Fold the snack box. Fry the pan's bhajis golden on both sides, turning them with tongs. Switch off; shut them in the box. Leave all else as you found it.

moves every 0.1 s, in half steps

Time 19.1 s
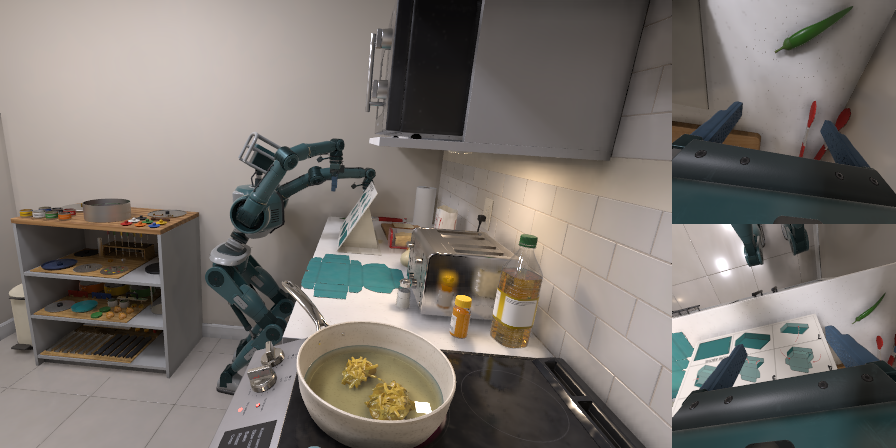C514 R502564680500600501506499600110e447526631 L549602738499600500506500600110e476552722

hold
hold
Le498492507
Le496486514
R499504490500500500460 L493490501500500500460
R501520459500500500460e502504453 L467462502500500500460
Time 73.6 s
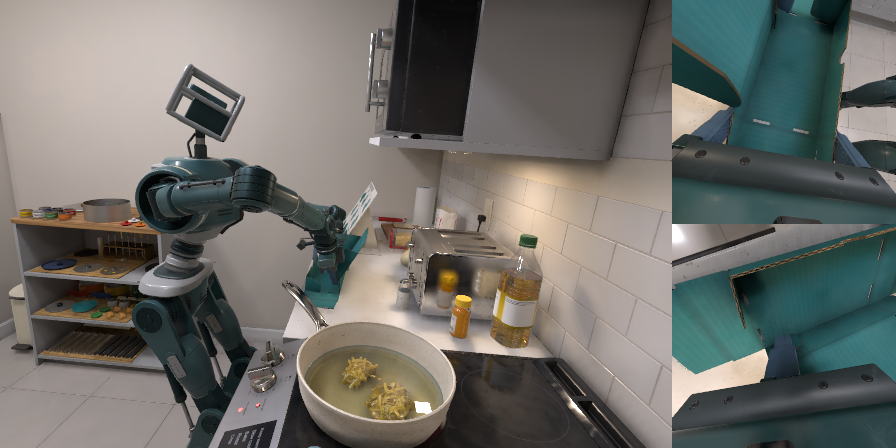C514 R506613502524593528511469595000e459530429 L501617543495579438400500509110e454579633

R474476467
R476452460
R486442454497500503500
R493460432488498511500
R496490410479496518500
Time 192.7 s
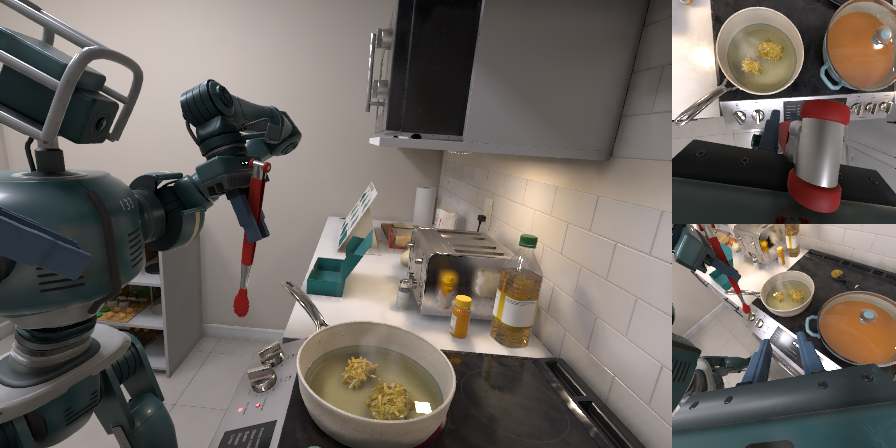C514 R450529313554561558573500432036e355528265 L473542379540591486467500406013e466501459

hold
hold
hold
hold
hold
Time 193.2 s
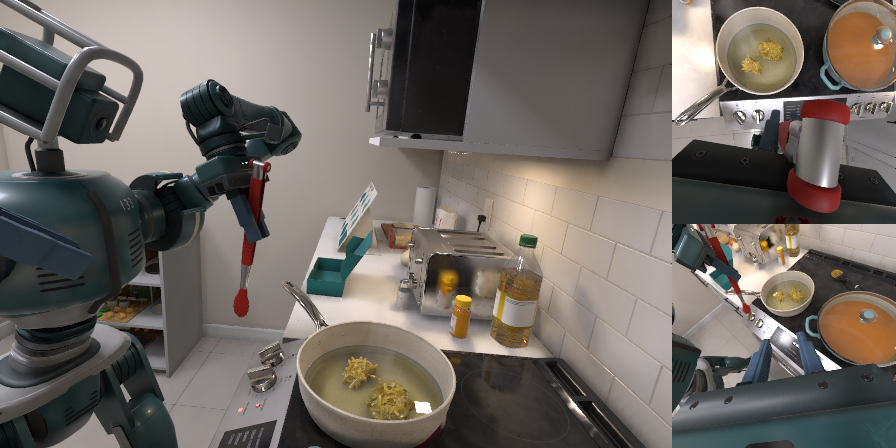C514 R450529313554561558573500432036e355528265 L473542379540591486467500406013e466501459

hold
hold
hold
hold
hold
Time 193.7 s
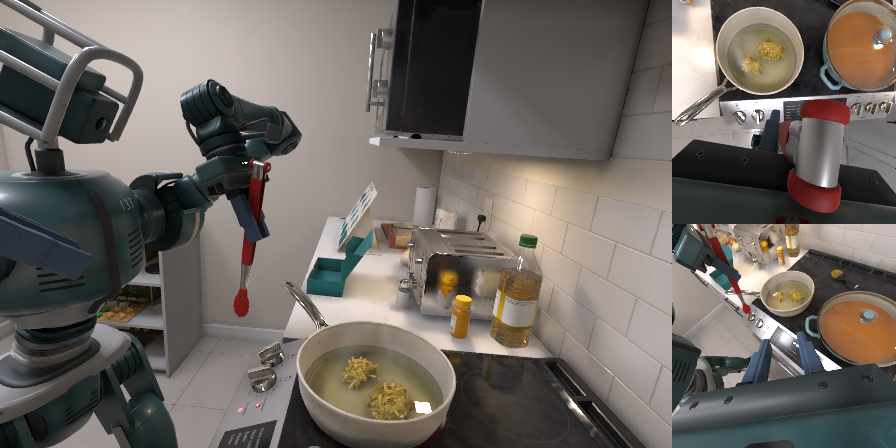C514 R450529313554561558573500432036e355528265 L473542379540591486467500406013e466501459

hold
hold
hold
hold
hold
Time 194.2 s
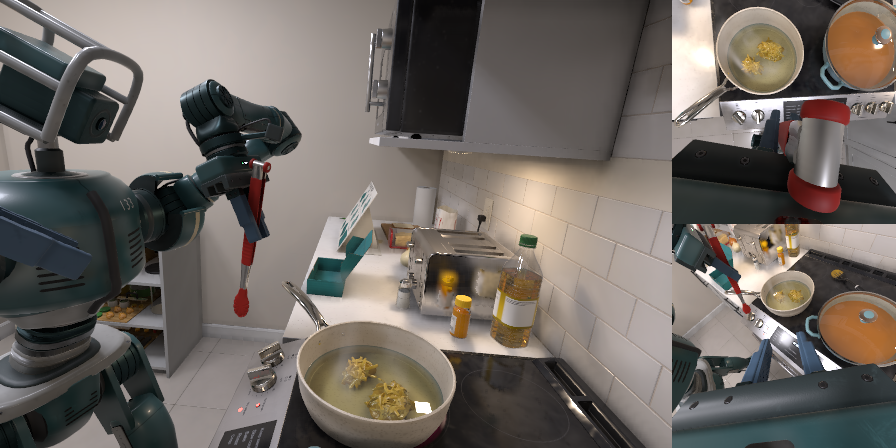C514 R450529313554561558573500432036e355528265 L473542379540591486467500406013e466501459

hold
hold
hold
hold
hold
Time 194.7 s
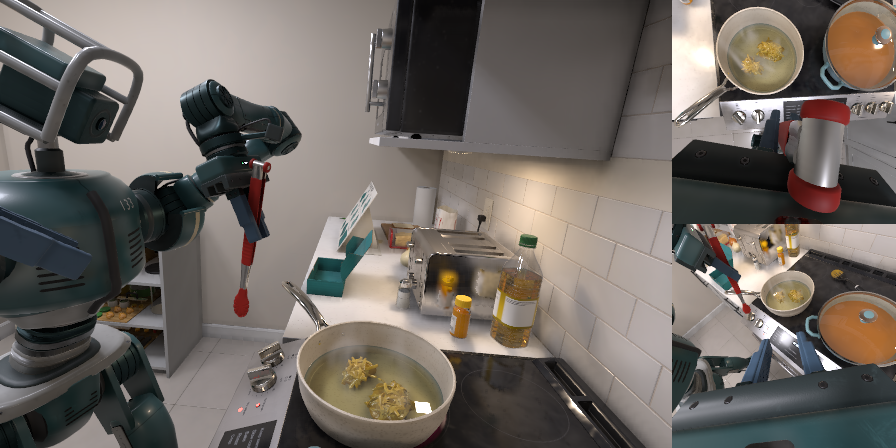C514 R450529313554561558573500432036e355528265 L473542379540591486467500406013e466501459

hold
hold
hold
hold
hold
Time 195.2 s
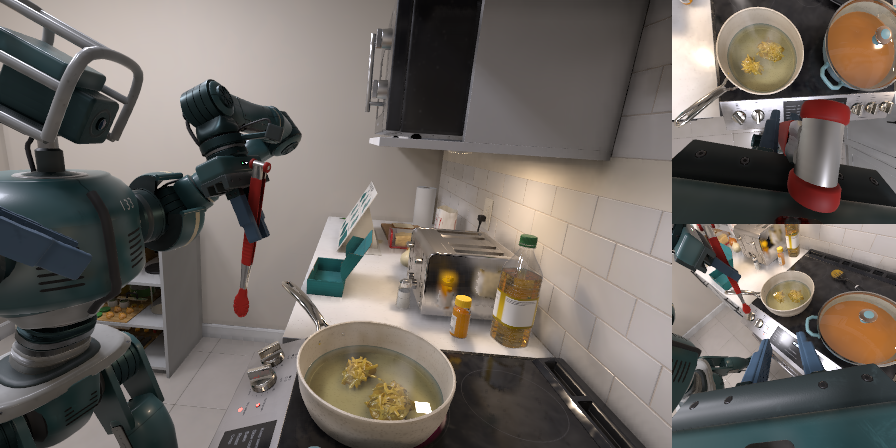C514 R450529313554561558573500432036e355528265 L473542379540591486467500406013e466501459

hold
hold
hold
hold
hold
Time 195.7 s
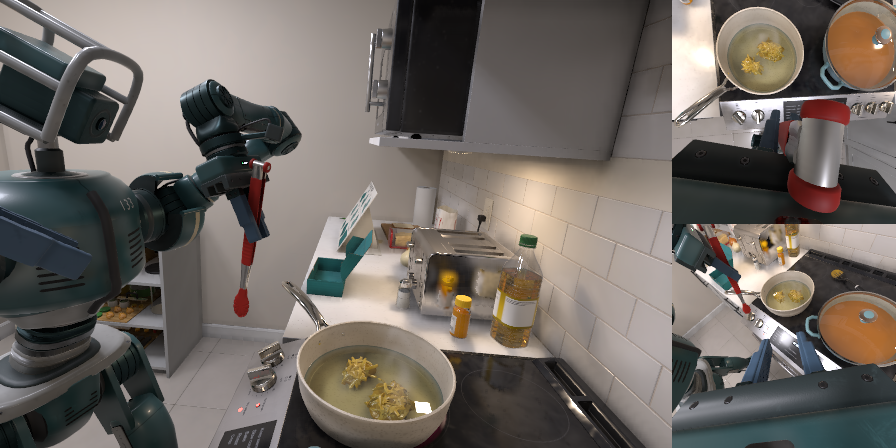C514 R450529313554561558573500432036e355528265 L473542379540591486467500406013e466501459

hold
hold
hold
hold
hold
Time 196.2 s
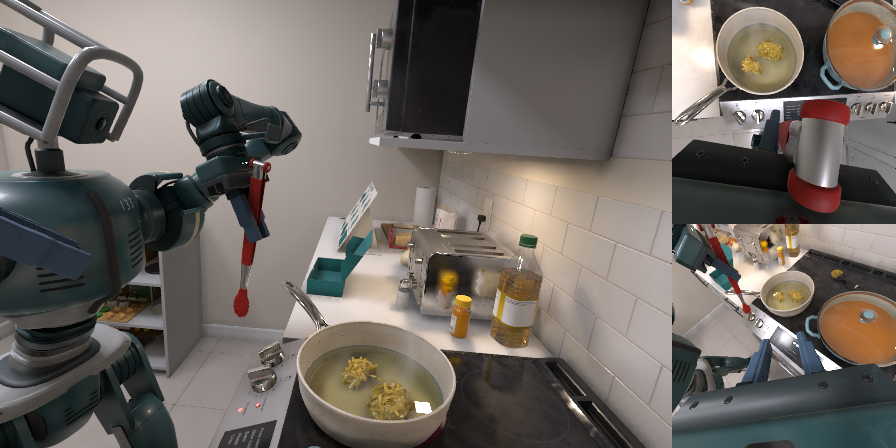C514 R450529313554561558573500432036e355528265 L473542379540591486467500406013e466501459

hold
hold
hold
hold
hold
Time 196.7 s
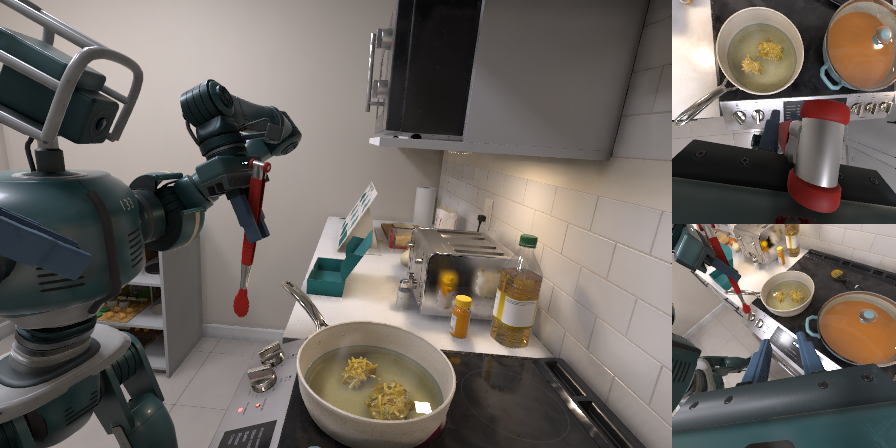C514 R450529313554561558573500432036e355528265 L473542379540591486467500406013e466501459

hold
hold
hold
hold
hold
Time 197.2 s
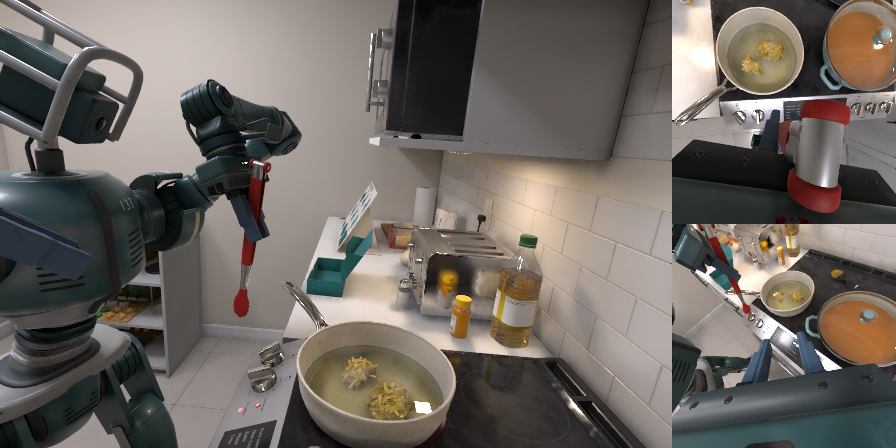C514 R450529313554561558573500432036e355528265 L473542379540591486467500406013e466501459

hold
hold
hold
hold
hold
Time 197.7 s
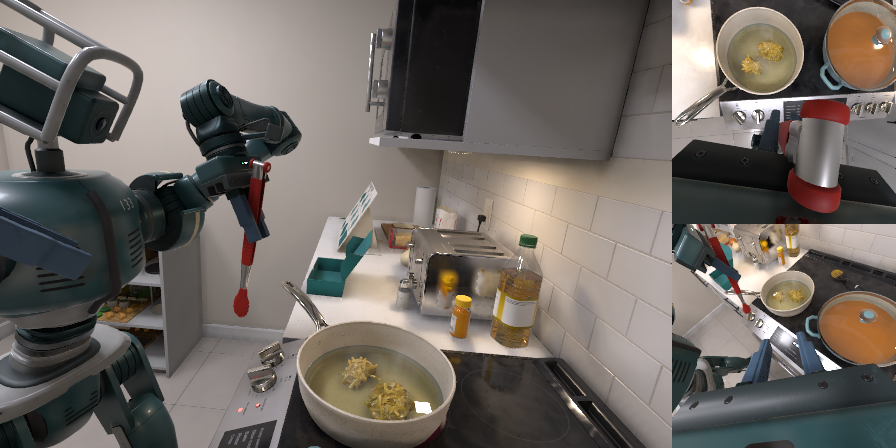C514 R450529313554561558573500432036e355528265 L473542379540591486467500406013e466501459

hold
hold
hold
hold
hold
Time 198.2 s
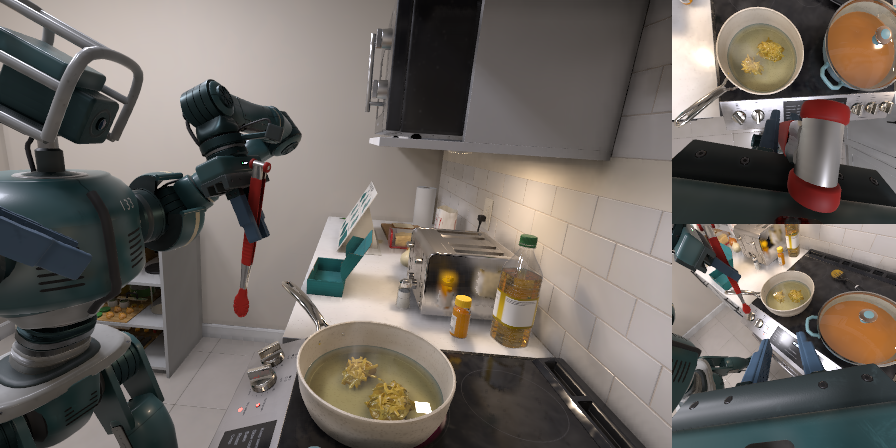C514 R450529313554561558573500432036e355528265 L473542379540591486467500406013e466501459

hold
hold
hold
hold
hold
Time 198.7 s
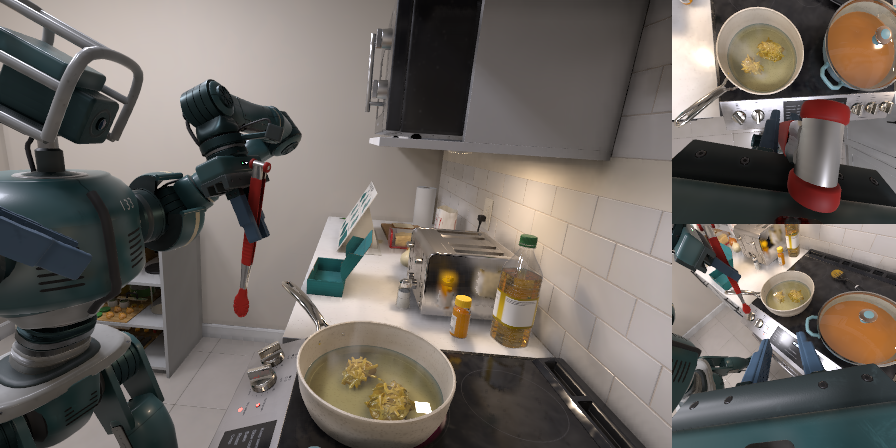C514 R450529313554561558573500432036e355528265 L473542379540591486467500406013e466501459

hold
hold
hold
hold
hold
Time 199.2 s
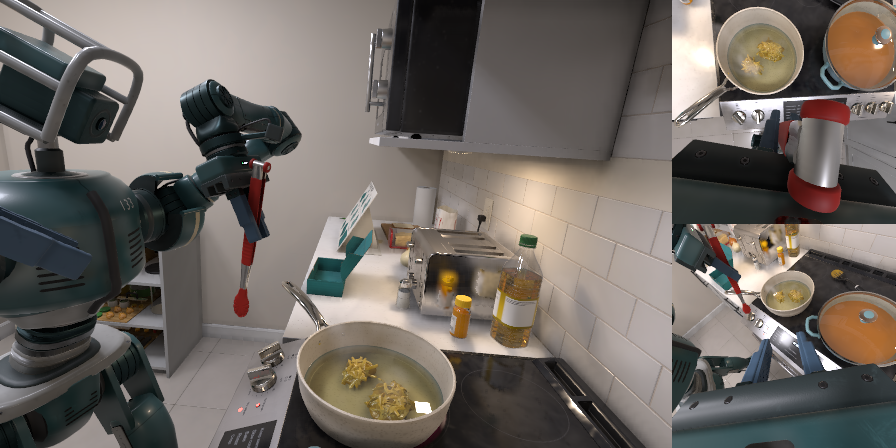C514 R450529313554561558573500432036e355528265 L473542379540591486467500406013e466501459

hold
hold
hold
hold
hold
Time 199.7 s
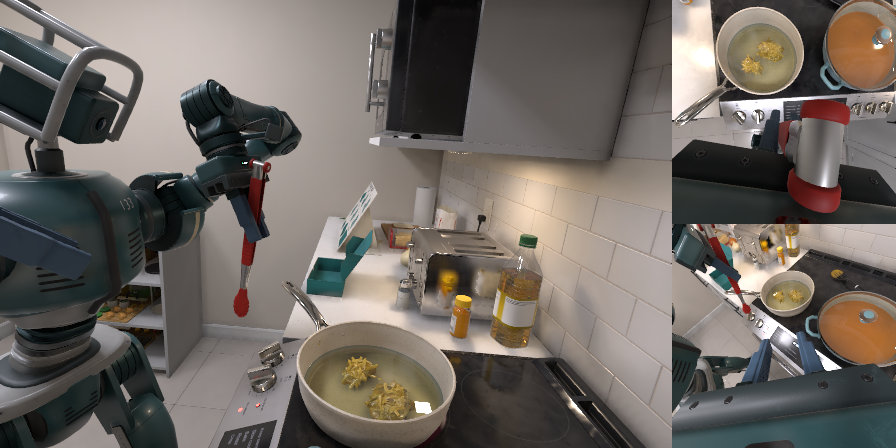C514 R450529313554561558573500432036e355528265 L473542379540591486467500406013e466501459

hold
hold
hold
hold
hold
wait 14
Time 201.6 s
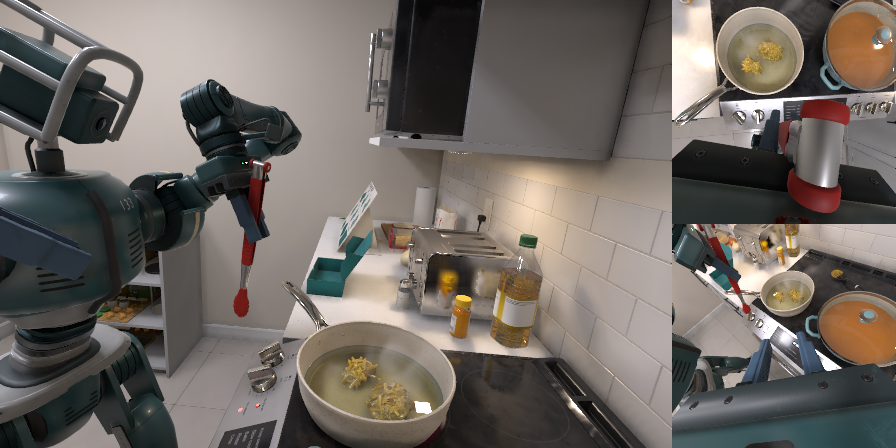C514 R450529313554561558573500432036e355528265 L473542379540591486467500406013e466501459

hold
hold
hold
hold
hold
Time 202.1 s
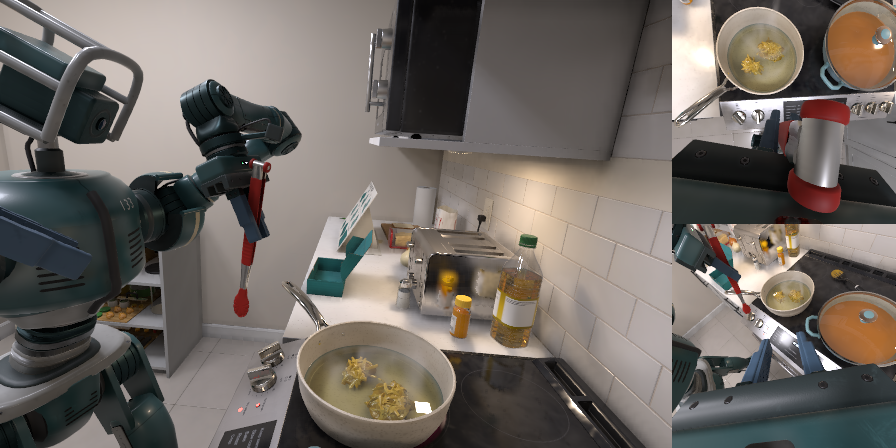C514 R450529313554561558573500432036e355528265 L473542379540591486467500406013e466501459

hold
hold
hold
hold
hold
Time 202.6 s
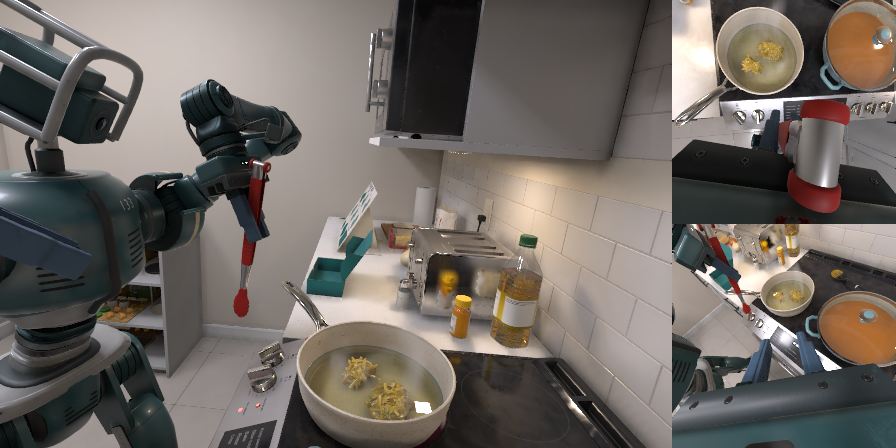C514 R450529313554561558573500432036e355528265 L473542379540591486467500406013e466501459

hold
hold
hold
hold
hold
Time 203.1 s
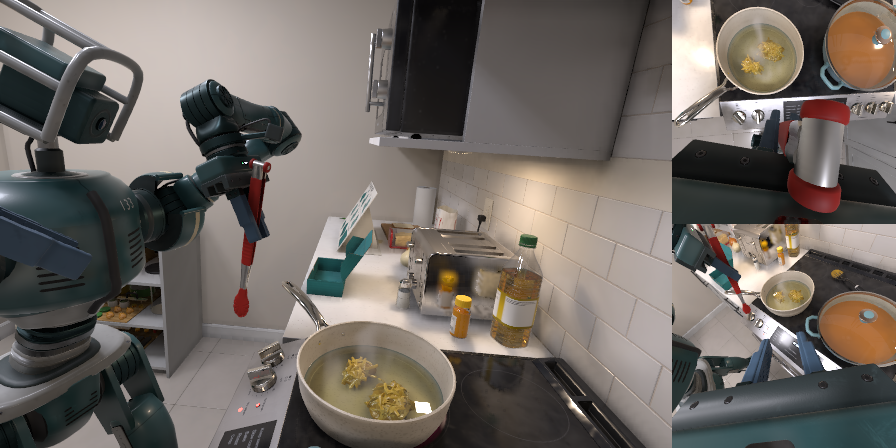C514 R450529313554561558573500432036e355528265 L473542379540591486467500406013e466501459

hold
hold
hold
hold
hold
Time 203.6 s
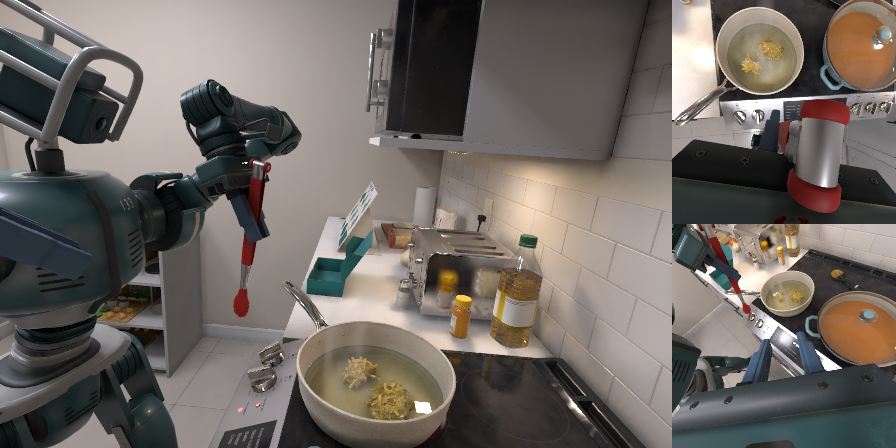C514 R450529313554561558573500432036e355528265 L473542379540591486467500406013e466501459

hold
hold
hold
hold
hold
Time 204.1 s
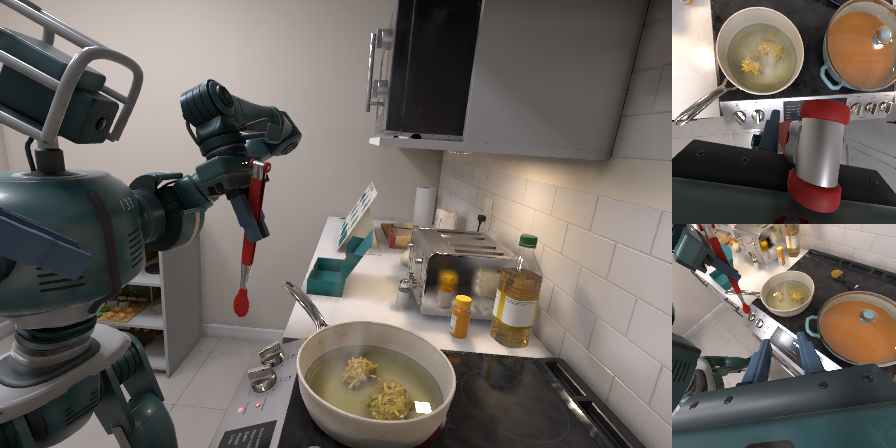C514 R450529313554561558573500432036e355528265 L473542379540591486467500406013e466501459

hold
hold
hold
hold
hold
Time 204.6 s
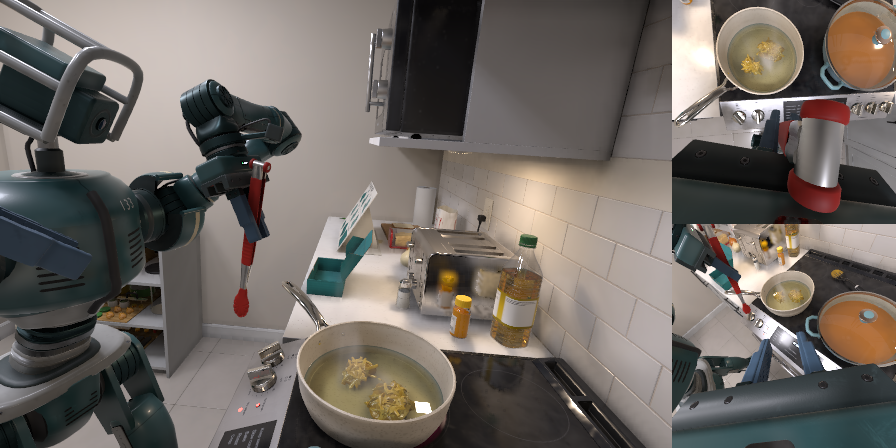C514 R450529313554561558573500432036e355528265 L473542379540591486467500406013e466501459

hold
hold
hold
hold
hold
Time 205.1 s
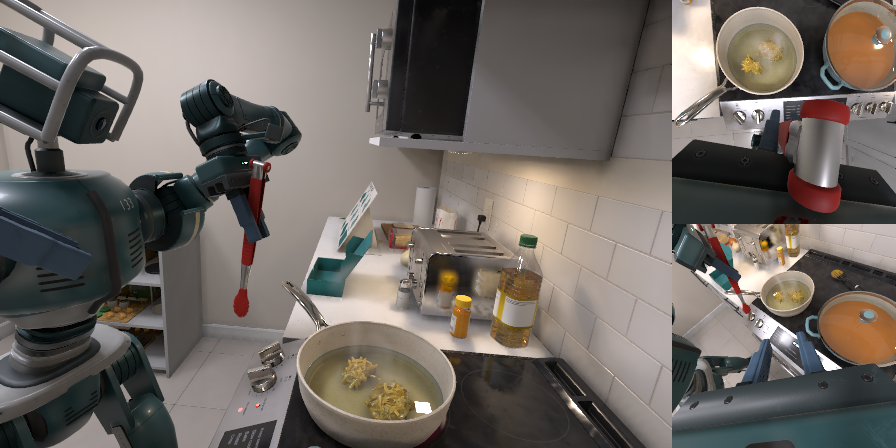C514 R450529313554561558573500432036e355528265 L473542379540591486467500406013e466501459

hold
hold
hold
hold
hold
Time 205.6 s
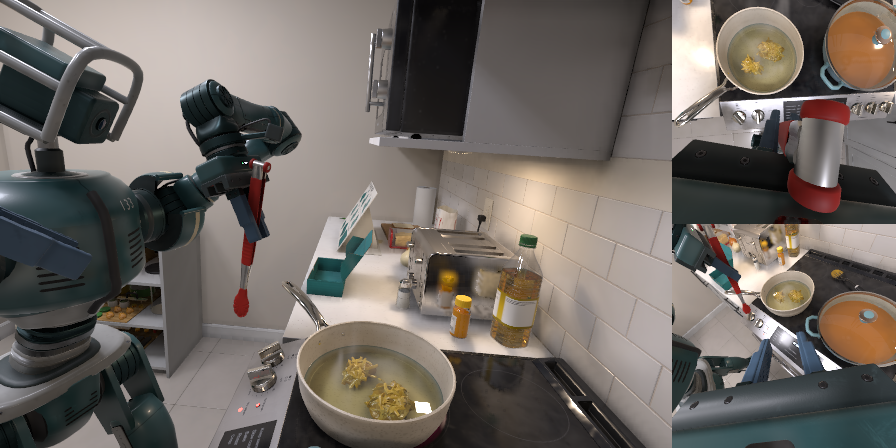C514 R450529313554561558573500432036e355528265 L473542379540591486467500406013e466501459

hold
hold
hold
hold
hold
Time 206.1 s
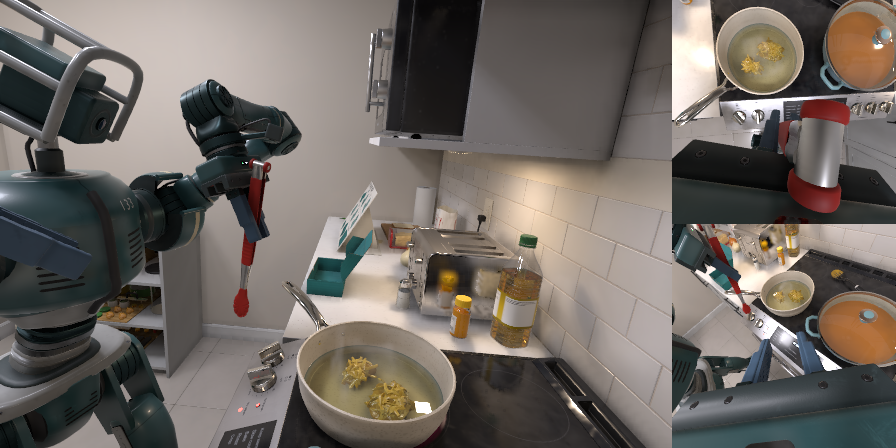C514 R450529313554561558573500432036e355528265 L473542379540591486467500406013e466501459

hold
hold
hold
hold
hold
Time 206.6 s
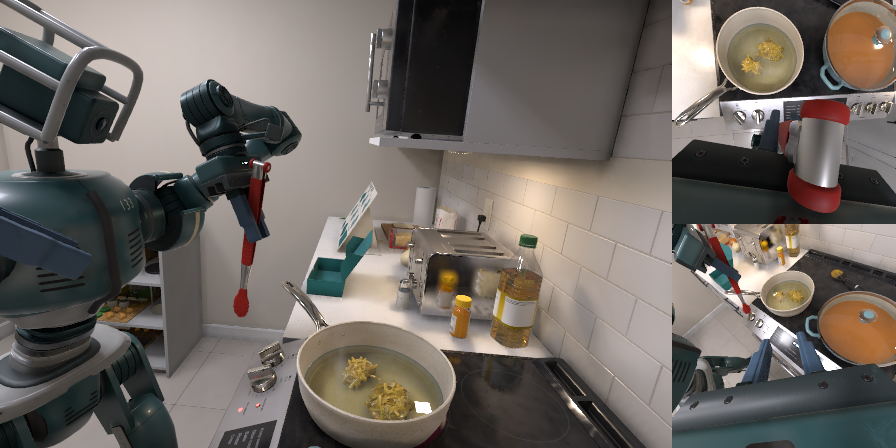C514 R450529313554561558573500432036e355528265 L473542379540591486467500406013e466501459

hold
hold
hold
hold
hold
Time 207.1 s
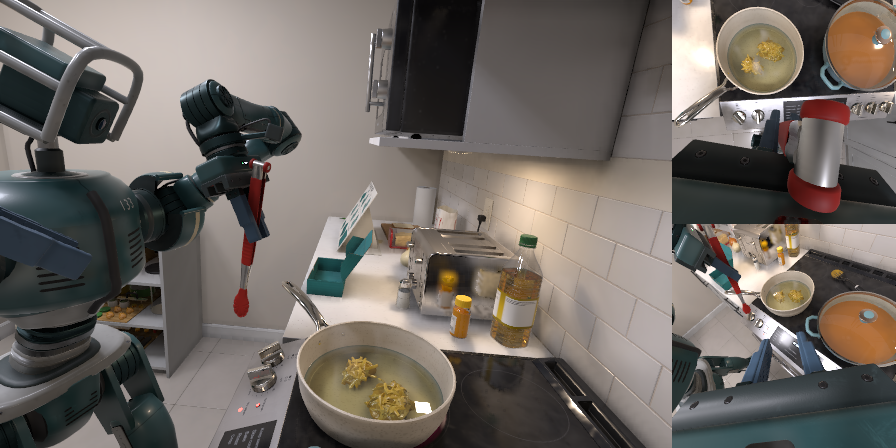C514 R450529313554561558573500432036e355528265 L473542379540591486467500406013e466501459

hold
hold
hold
hold
hold
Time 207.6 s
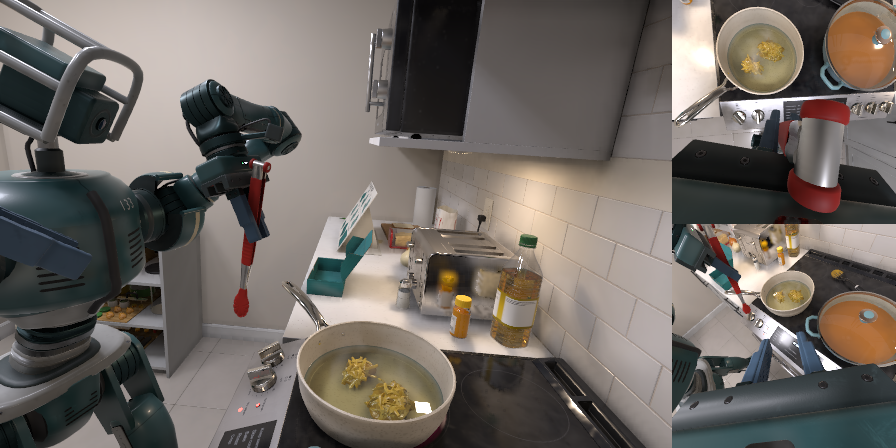C514 R450529313554561558573500432036e355528265 L473542379540591486467500406013e466501459

hold
hold
hold
hold
hold
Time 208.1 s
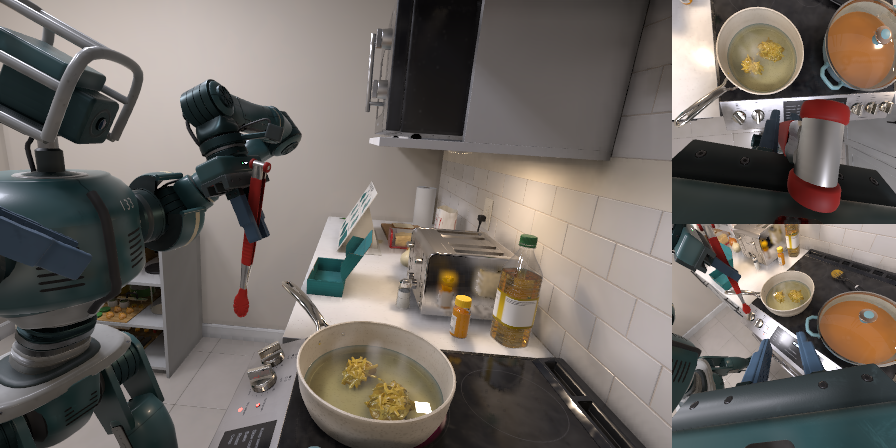C514 R450529313554561558573500432036e355528265 L473542379540591486467500406013e466501459

hold
hold
hold
hold
hold
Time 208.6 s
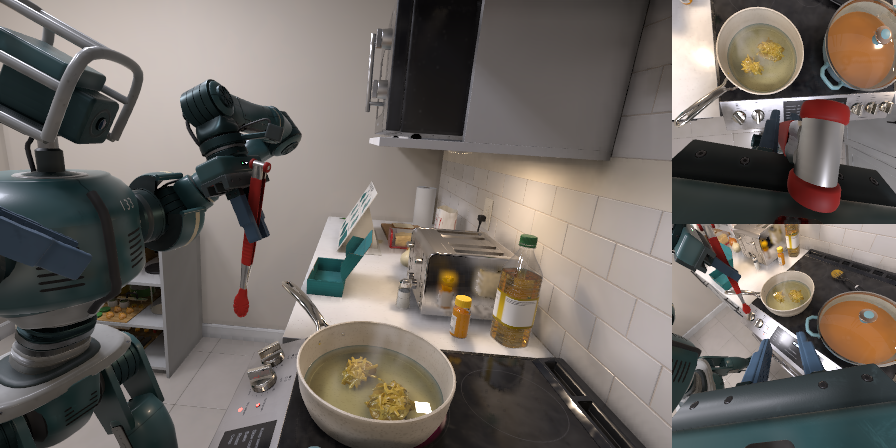C514 R450529313554561558573500432036e355528265 L473542379540591486467500406013e466501459

hold
hold
hold
hold
hold
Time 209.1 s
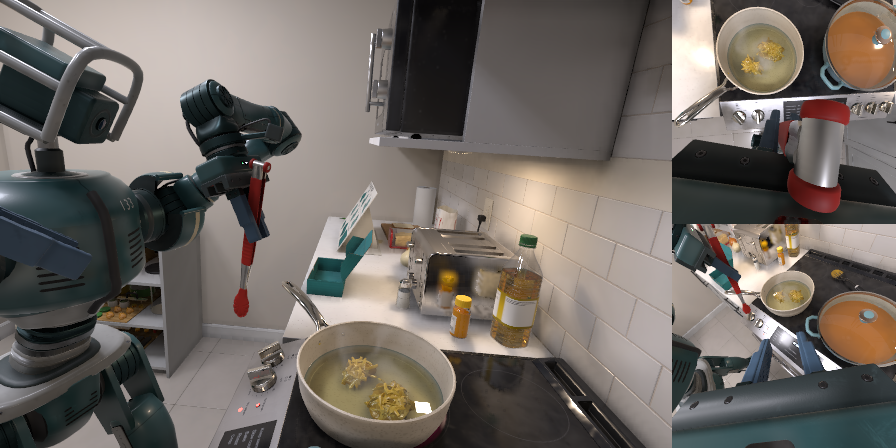C514 R450529313554561558573500432036e355528265 L473542379540591486467500406013e466501459

hold
hold
hold
hold
hold
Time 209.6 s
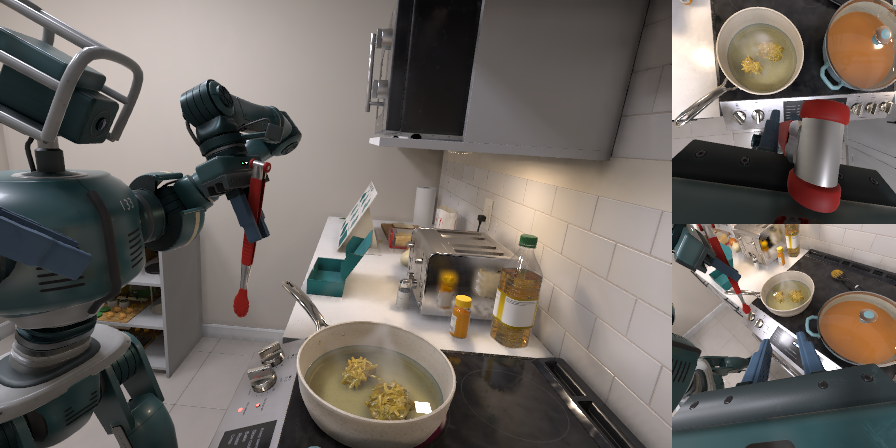C514 R450529313554561558573500432036e355528265 L473542379540591486467500406013e466501459

hold
hold
hold
hold
hold
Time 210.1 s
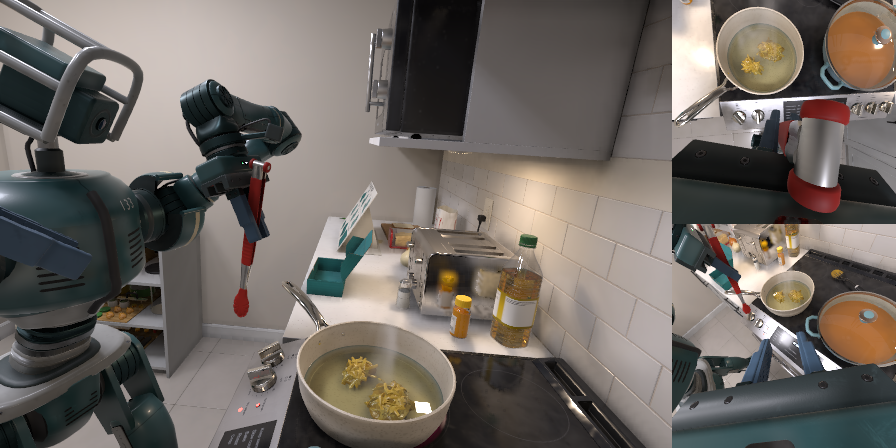C514 R450529313554561558573500432036e355528265 L473542379540591486467500406013e466501459

hold
hold
hold
hold
hold
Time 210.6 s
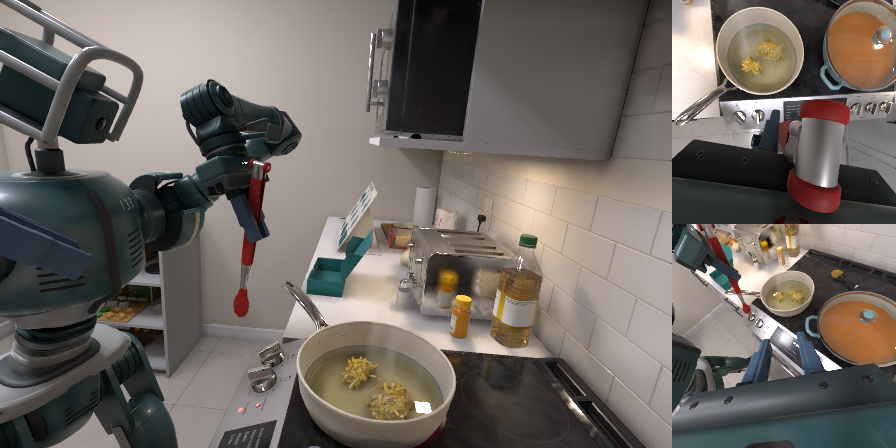C514 R450529313554561558573500432036e355528265 L473542379540591486467500406013e466501459

hold
hold
hold
hold
hold
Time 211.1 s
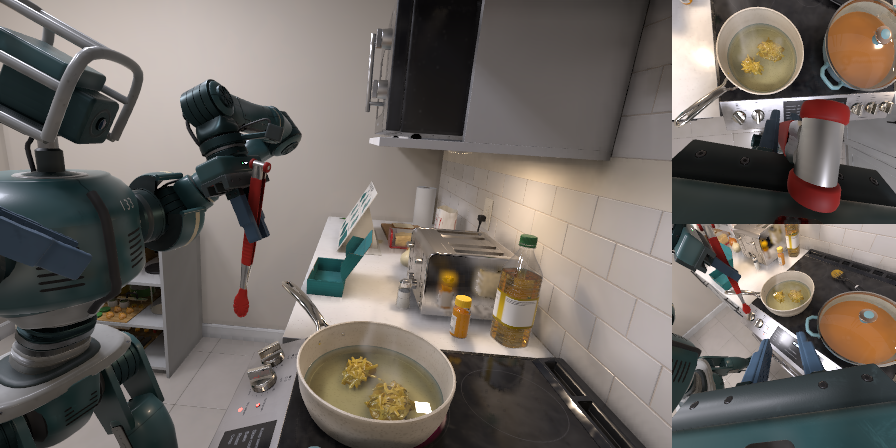C514 R450529313554561558573500432036e355528265 L473542379540591486467500406013e466501459

hold
hold
hold
hold
hold
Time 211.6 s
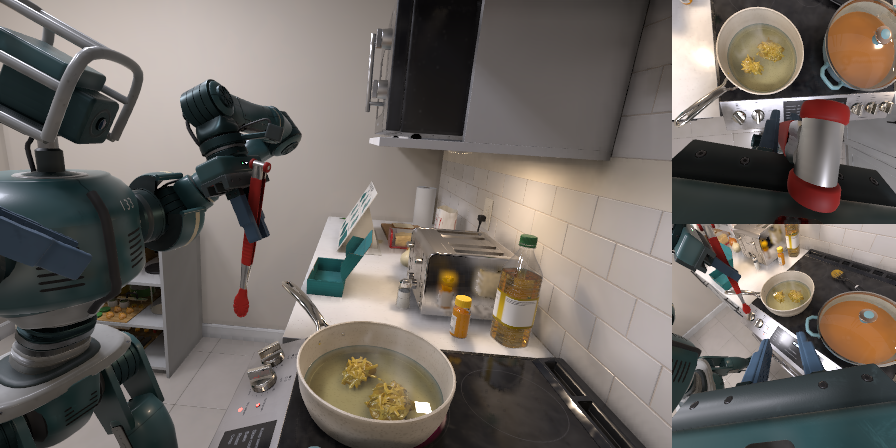C514 R450529313554561558573500432036e355528265 L473542379540591486467500406013e466501459

hold
hold
hold
hold
hold
